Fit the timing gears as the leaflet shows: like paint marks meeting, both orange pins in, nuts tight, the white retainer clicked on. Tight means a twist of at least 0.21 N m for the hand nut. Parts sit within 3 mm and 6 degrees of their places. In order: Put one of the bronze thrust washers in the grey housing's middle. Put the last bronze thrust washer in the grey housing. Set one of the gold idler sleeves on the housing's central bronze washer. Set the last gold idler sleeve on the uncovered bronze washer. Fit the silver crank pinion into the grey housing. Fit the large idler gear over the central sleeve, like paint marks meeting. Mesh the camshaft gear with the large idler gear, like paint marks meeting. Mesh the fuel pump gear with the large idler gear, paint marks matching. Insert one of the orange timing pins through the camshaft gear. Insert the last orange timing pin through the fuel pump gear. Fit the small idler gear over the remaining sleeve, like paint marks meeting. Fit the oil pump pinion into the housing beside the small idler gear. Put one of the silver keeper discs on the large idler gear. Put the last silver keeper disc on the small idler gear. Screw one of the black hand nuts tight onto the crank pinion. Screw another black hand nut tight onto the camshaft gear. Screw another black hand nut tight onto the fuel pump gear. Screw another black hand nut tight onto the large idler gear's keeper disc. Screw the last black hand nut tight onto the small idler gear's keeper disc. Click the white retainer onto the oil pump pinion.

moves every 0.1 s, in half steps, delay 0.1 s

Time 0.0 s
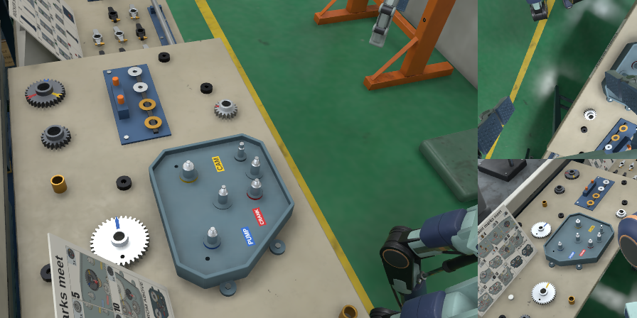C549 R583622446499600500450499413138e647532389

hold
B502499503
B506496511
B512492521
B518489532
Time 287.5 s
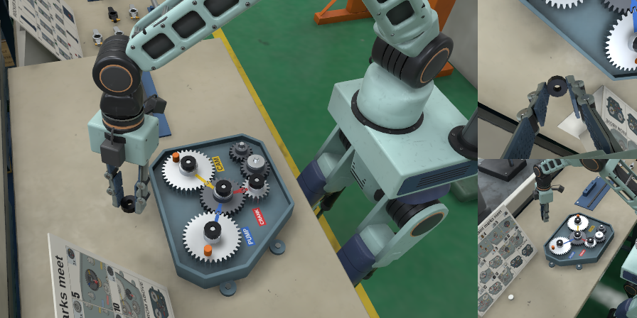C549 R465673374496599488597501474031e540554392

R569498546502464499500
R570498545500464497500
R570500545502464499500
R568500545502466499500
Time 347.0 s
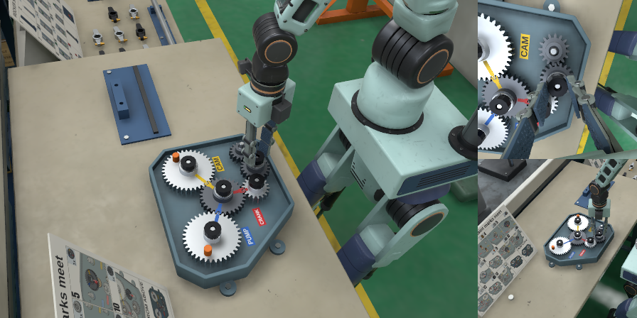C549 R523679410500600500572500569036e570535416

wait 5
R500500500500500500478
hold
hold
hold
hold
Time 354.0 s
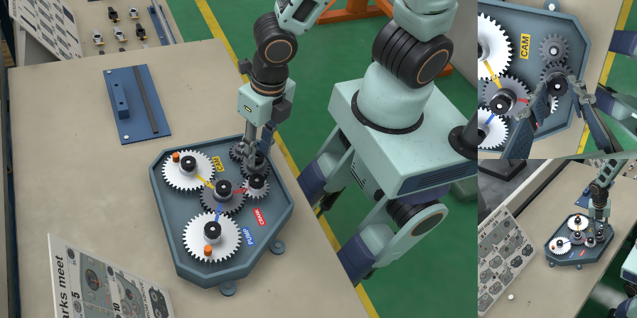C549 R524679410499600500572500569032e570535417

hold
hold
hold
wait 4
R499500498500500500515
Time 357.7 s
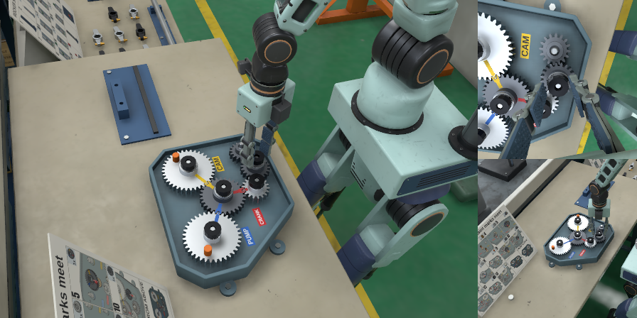C549 R524679410500600500572500570040e570535417

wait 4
R500500500500500500478
hold
hold
hold
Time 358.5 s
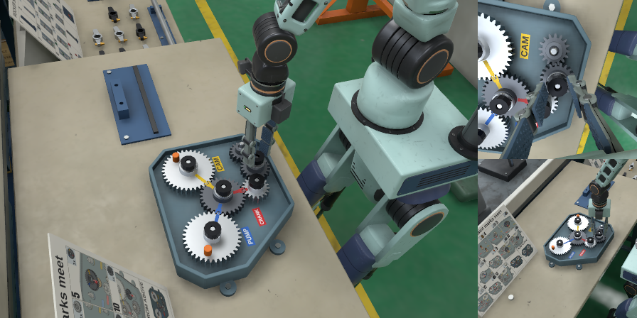C549 R524679410500600500572500569032e570535417

hold
hold
hold
hold
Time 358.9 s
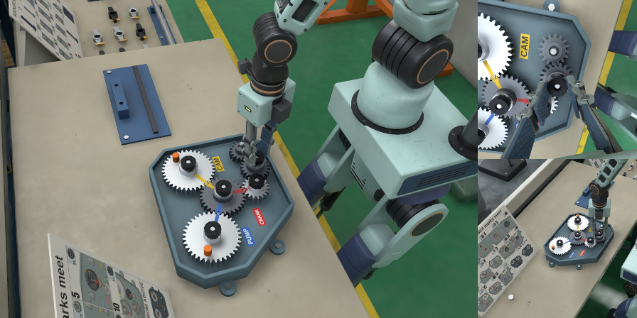C549 R524679410500600500572500569031e570535417

hold
hold
hold
R499500498500500500514
R499500498500500500509
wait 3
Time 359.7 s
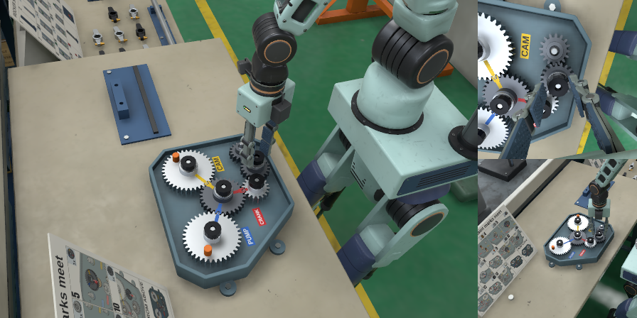C549 R523679410500600500572500570040e570535417

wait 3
R501500502500500500478
hold
R500500500
hold
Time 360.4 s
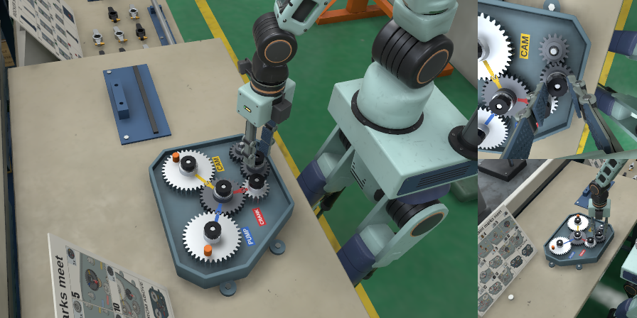C549 R524679410500600500572500570032e570535417

hold
hold
hold
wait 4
R500500500500500500514
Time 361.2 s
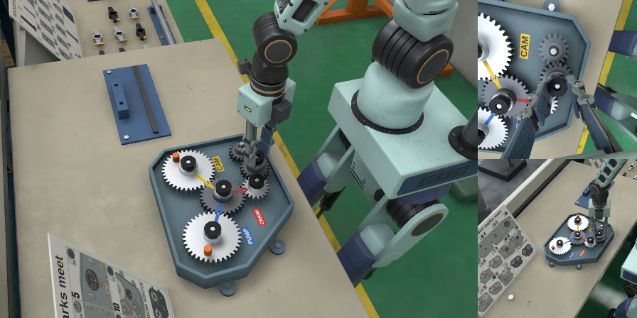C549 R524679410500600500572500570031e570535417

R500500500500500500509
hold
R500500500
hold
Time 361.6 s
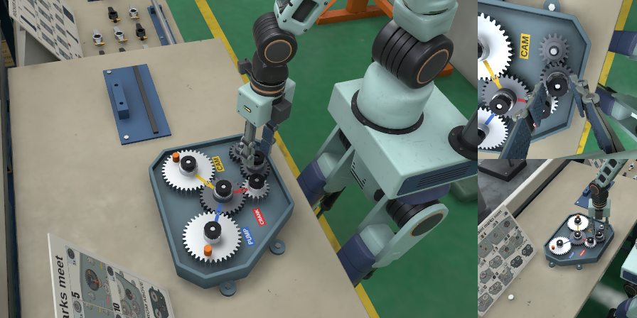C549 R524679410500600500572500570040e570535417

hold
hold
hold
R500500500500500500478
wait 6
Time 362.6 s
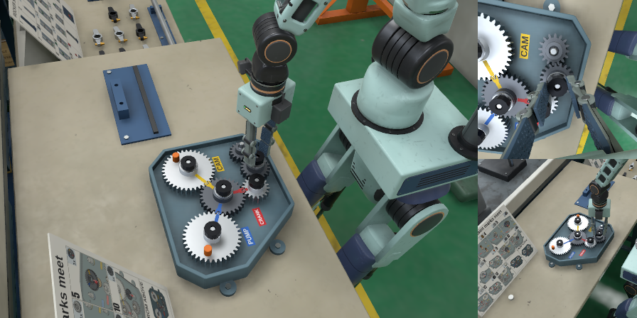C549 R524679410500600500572500570032e570535417

hold
hold
hold
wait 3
R499500498500500500514
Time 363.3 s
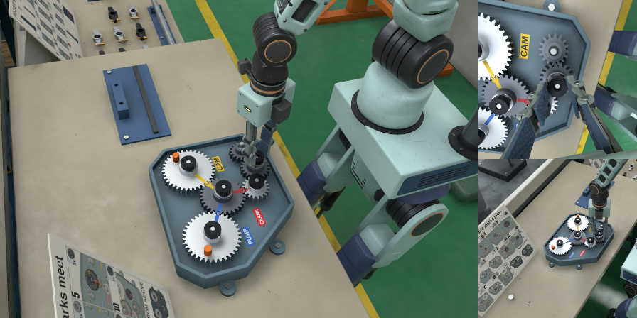C549 R524679410500600500572500570031e570535417

R499500498500500500509
hold
hold
hold
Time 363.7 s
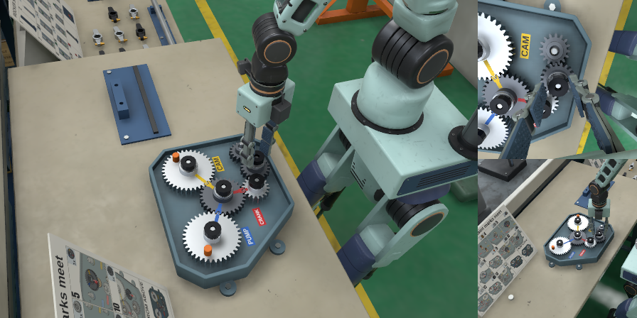C549 R523679410500600500572500570040e570535416

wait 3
R501500502500500500478
hold
R500500500
hold
hold
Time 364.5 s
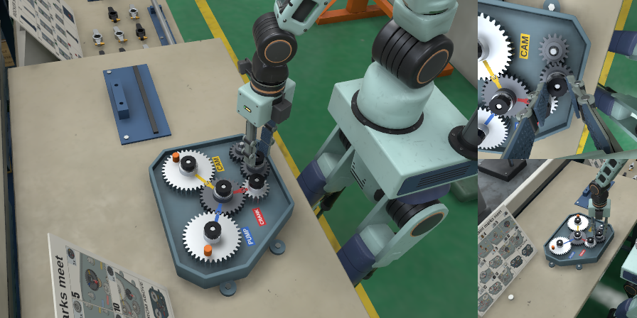C549 R524679410500600500572500570032e570535417

hold
hold
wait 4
R500500500500500500514
R500500500500500500509
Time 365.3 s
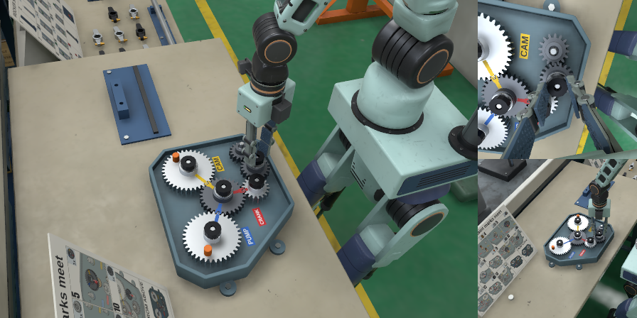C549 R524679410500600500572500570031e570535417

hold
hold
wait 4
R500500500500500500478
hold
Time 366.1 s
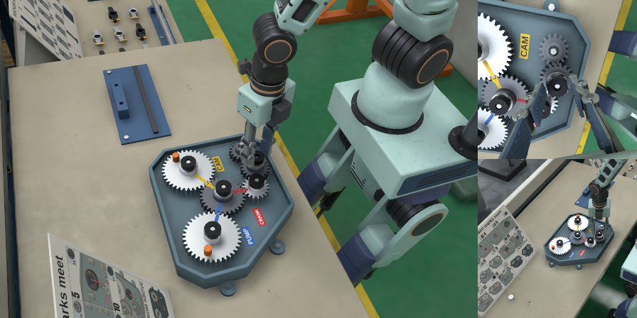C549 R524679410500600500572500570040e570535417

hold
hold
hold
hold
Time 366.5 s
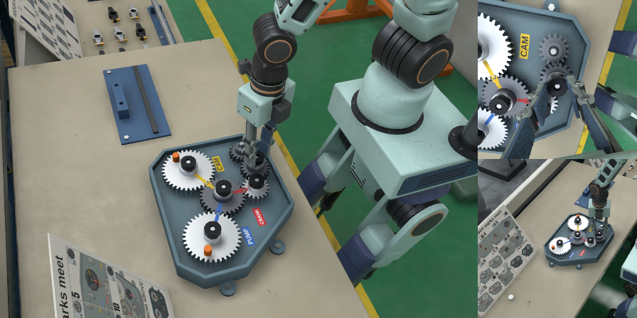C549 R524679410500600500572500570031e570535417

hold
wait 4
R500500500500500500514
R500500500500500500509
hold
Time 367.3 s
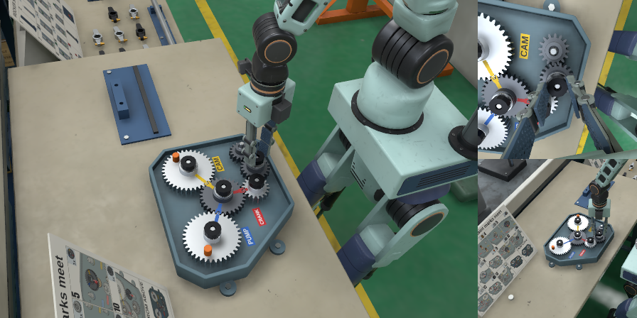C549 R524679410500600500572500570035e570535417

hold
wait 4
R500500500500500500478
hold
hold
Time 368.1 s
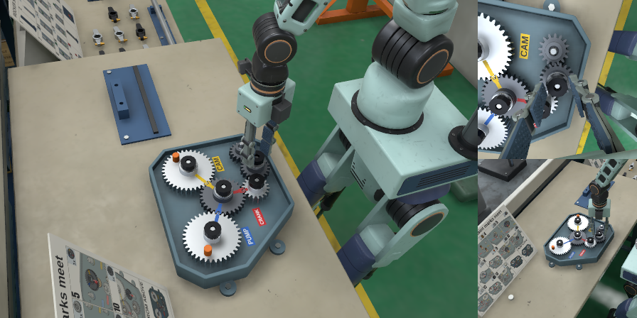C549 R524679410500600500572500570038e570535417

hold
hold
hold
hold
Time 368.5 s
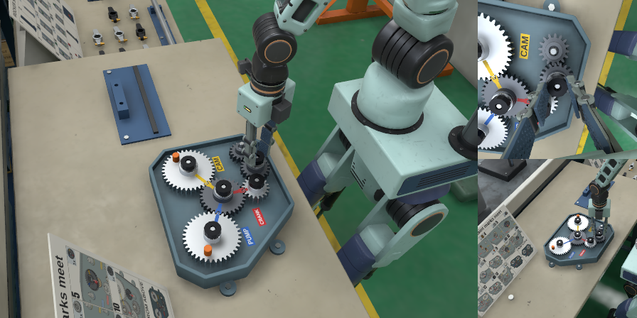C549 R524679410500600500572500570031e570535417

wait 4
R500500500500500500515
R500500500500500500509
hold
hold
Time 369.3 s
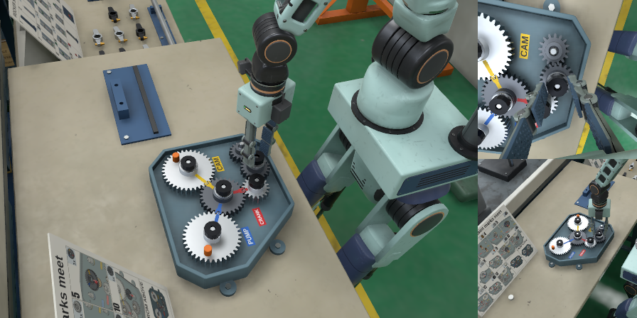C549 R524679410500600500572500570041e570535417

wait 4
R500500500500500500478
hold
hold
hold
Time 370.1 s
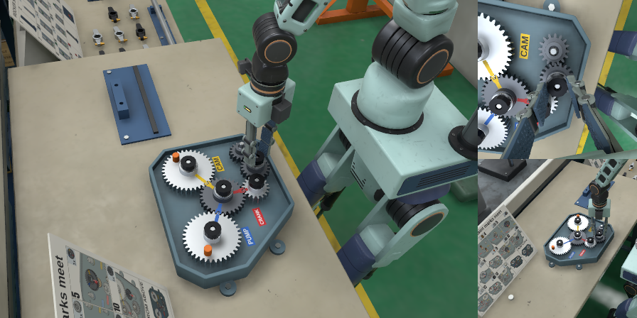C549 R524679410500600500572500570032e570535417

hold
hold
hold
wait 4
R500500500500500500514
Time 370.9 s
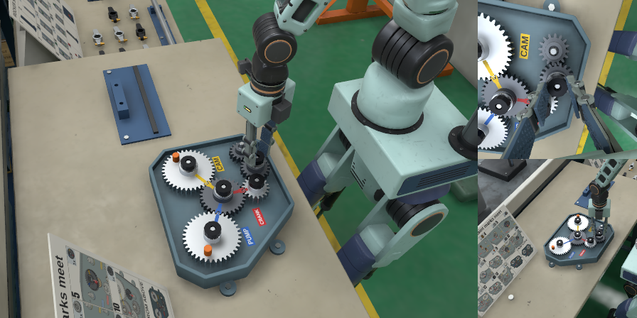C549 R524679410500600500572500570031e570535417

R500500500500500500509
hold
hold
hold
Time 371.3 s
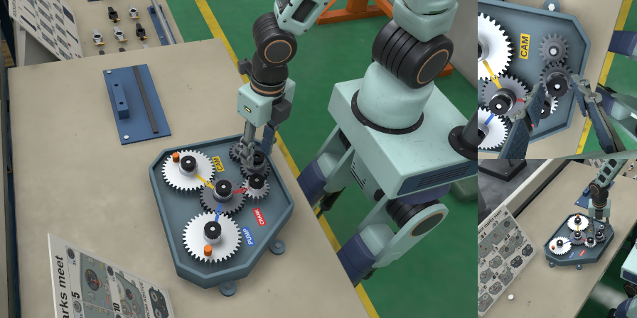C549 R524679410500600500572500570045e570535417

hold
hold
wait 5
R500500500500500500478
hold
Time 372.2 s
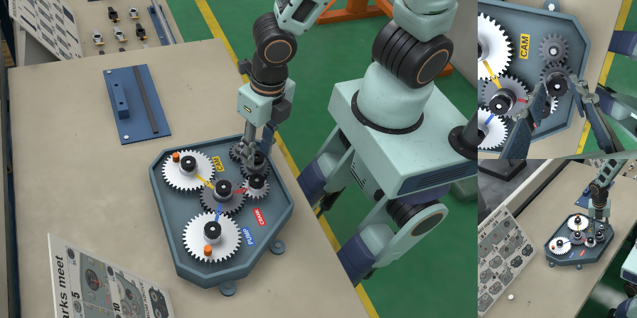C549 R524679410500600500572500570040e570535417

hold
hold
hold
hold
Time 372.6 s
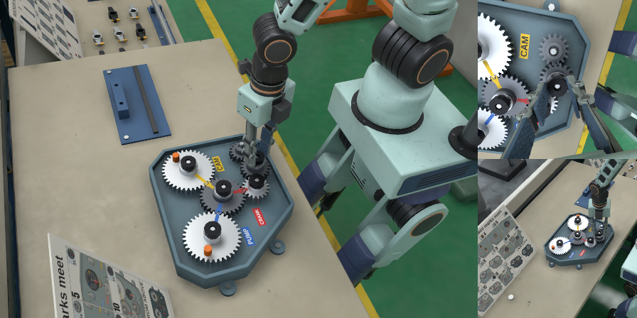C549 R524679410500600500572500570032e570535417

hold
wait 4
R500500500500500500514
R500500500500500500509
hold
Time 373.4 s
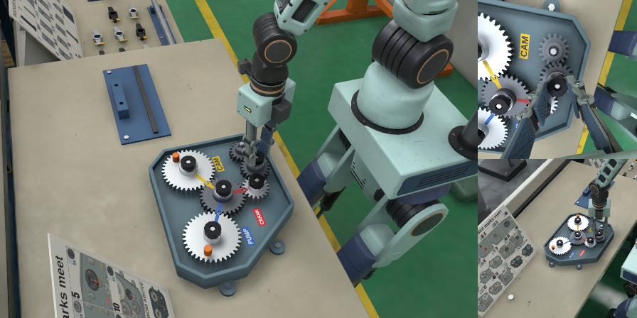C549 R524679410500600500572500570032e570535417

hold
hold
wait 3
R500500500500500500478
hold
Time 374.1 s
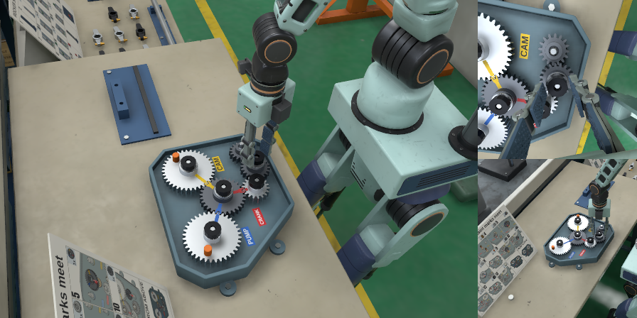C549 R524679410500600500572500570040e570535417

hold
hold
hold
hold
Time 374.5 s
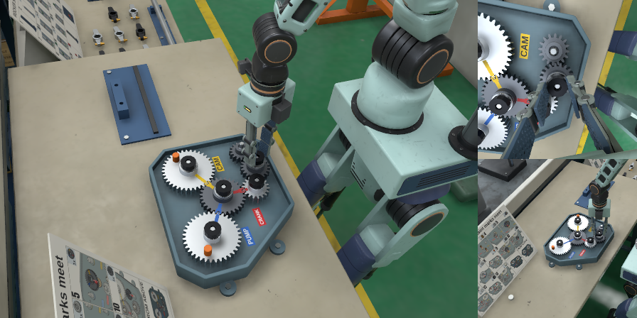C549 R524679410500600500572500570031e570535417

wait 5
R500500500500500500514
R500500500500500500509
hold
hold
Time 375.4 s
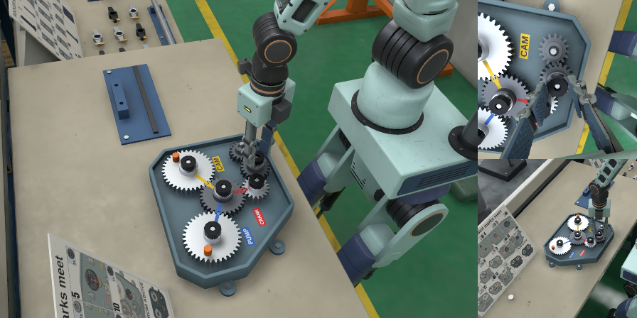C549 R524679410500600500572500570040e570535417

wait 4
R500500500500500500478
hold
hold
hold
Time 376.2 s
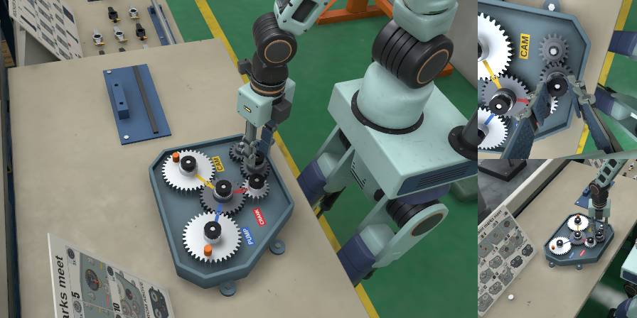C549 R524679410500600500572500570032e570535417

hold
hold
hold
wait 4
R500500500498500501514
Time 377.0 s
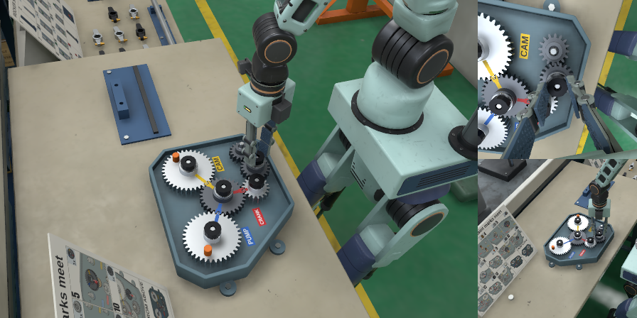C549 R524679410500600500572500570031e570535417

R500500500498500501509
R500500500500500500500
hold
hold
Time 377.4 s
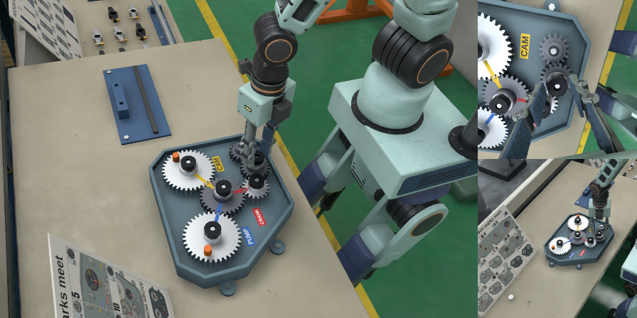C549 R524679410499600500572501570040e570535417

hold
hold
hold
R500500500500500500478
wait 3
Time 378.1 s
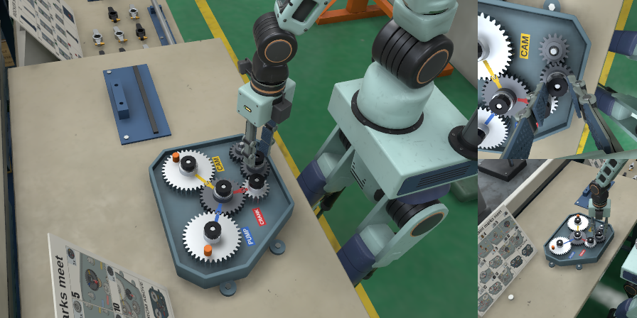C549 R524679410500600500572500570032e570535417

hold
hold
hold
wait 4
R499500498500500500514
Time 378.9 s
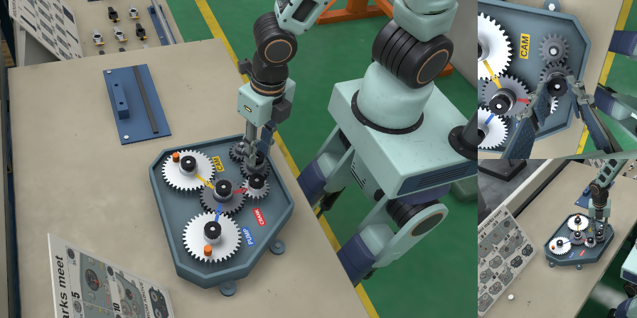C549 R524679410500600500572500570031e570535417

R499500498500500500509
hold
hold
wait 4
R500500500500500500478
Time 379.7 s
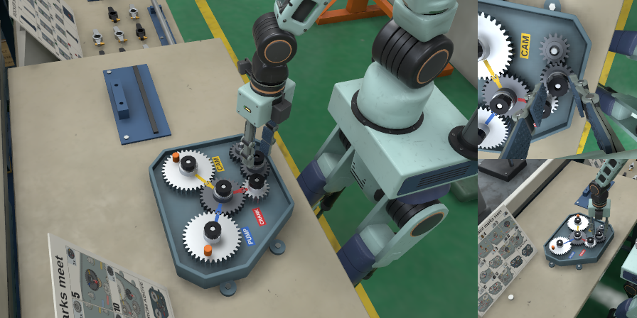C549 R524679410500600500572500570040e570535417

hold
hold
hold
hold
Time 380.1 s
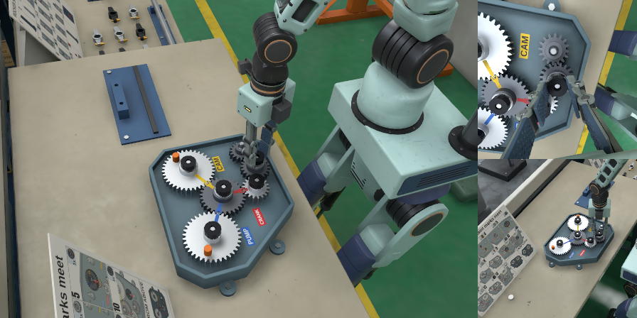C549 R524679410500600500572500570032e570535417

hold
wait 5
R500498500500500500514
R500498500500500500509
hold
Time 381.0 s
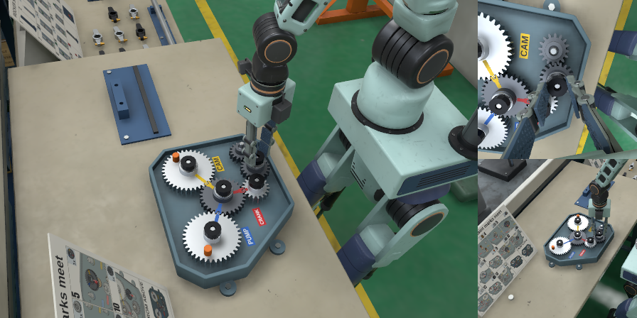C549 R524679410500600500572500570032e570535417

R500500500
hold
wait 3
R500500500500500500478
hold
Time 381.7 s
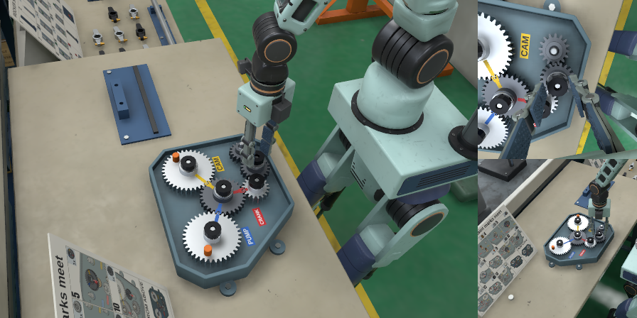C549 R524679410500600500572500570040e570535417

hold
hold
hold
hold
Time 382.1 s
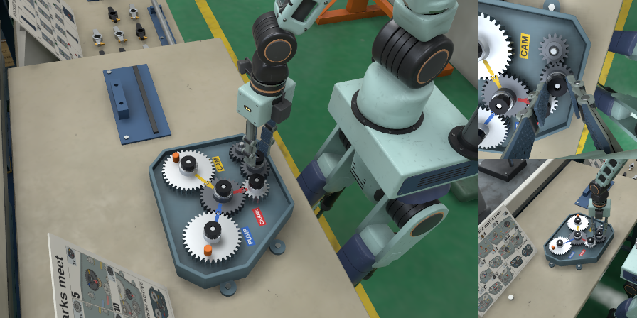C549 R524679410500600500572500570031e570535417

hold
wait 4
R500500500500500500514
R500500500500500500509
hold
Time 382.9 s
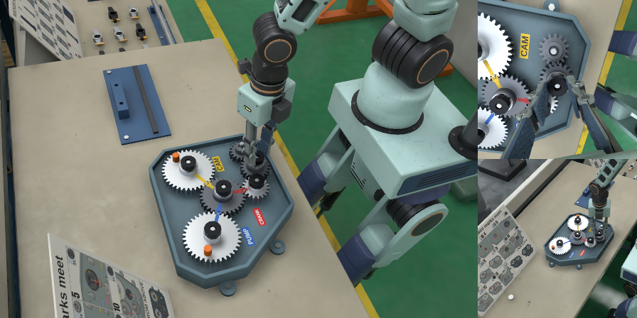C549 R524679410500600500572500570035e570535417

hold
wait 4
R500500500500500500478
hold
hold
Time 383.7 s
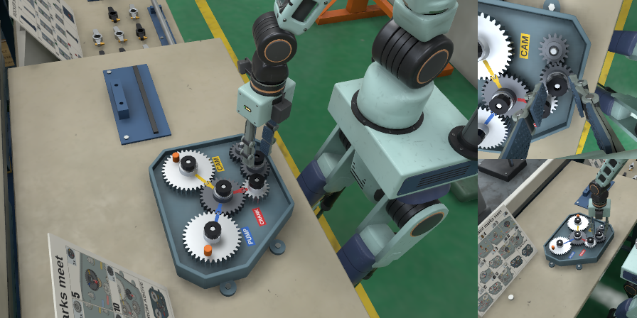C549 R524679410500600500572500570037e570535417

hold
hold
hold
hold
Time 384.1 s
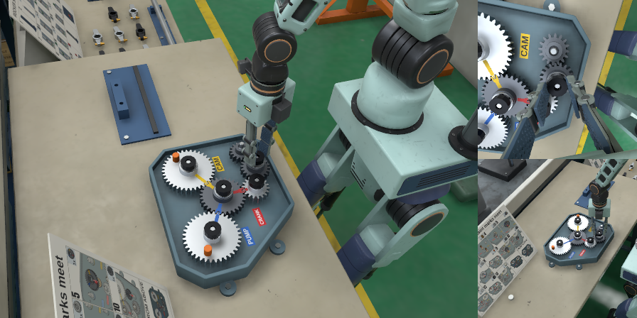C549 R524679410500600500572500570031e570535417

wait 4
R500500500500500500515
R500500500500500500509
hold
hold
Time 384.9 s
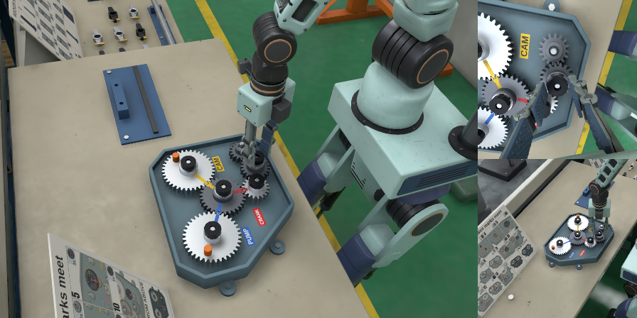C549 R524679410500600500572500570041e570535417

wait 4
R500500500500500500478
hold
hold
hold
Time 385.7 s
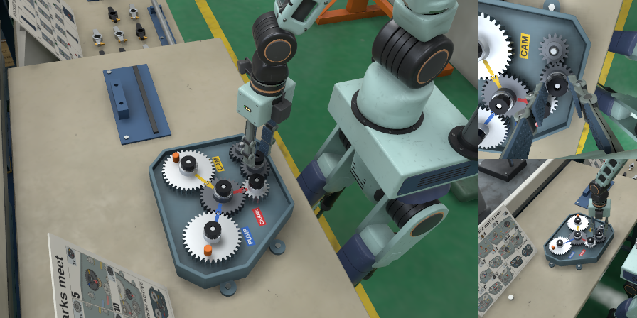C549 R524679410500600500572500570032e570535417

hold
hold
hold
hold
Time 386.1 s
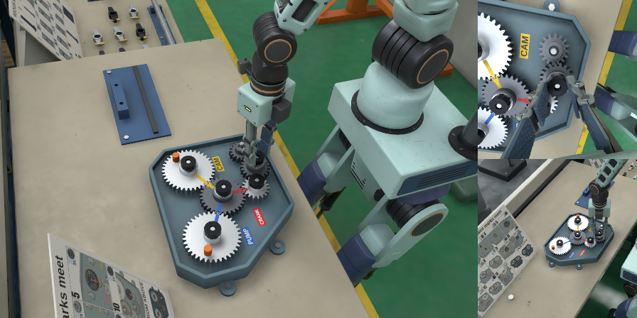C549 R524679410500600500572500570031e570535417

hold
hold
hold
R500500500500500500514
R500500500500500500509
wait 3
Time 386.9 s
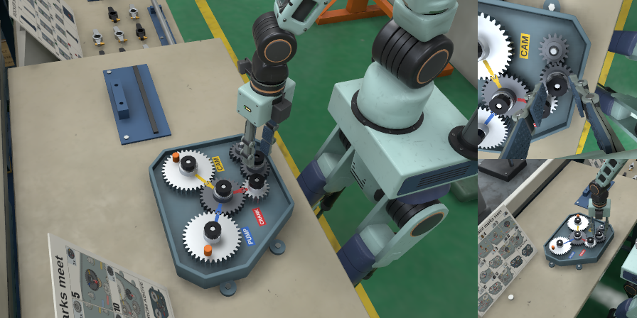C549 R524679410500600500572500570040e570535417

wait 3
R499500498500500500478
hold
R500500500
hold
hold
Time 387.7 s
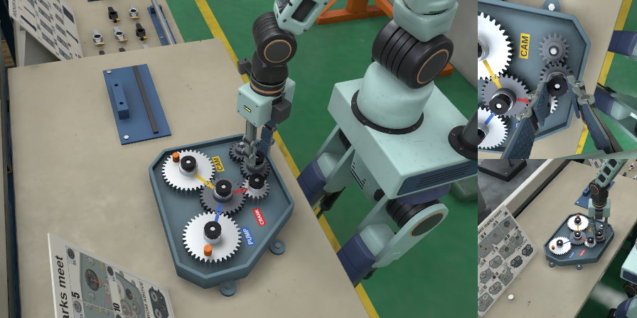C549 R524679410500600500572500570032e570535417

hold
hold
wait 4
R500500500498500501515
R500500500498500501509
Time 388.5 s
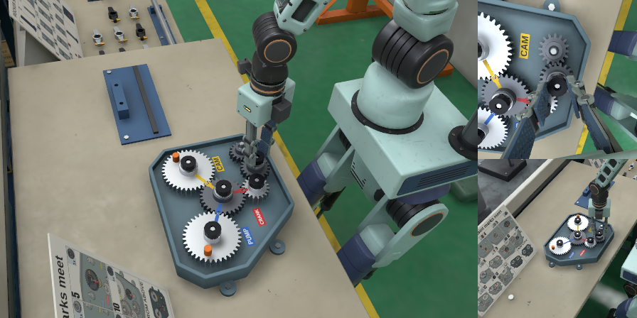C549 R524679410500600500572500570031e570535417

hold
hold
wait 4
R500500500500500500478
hold
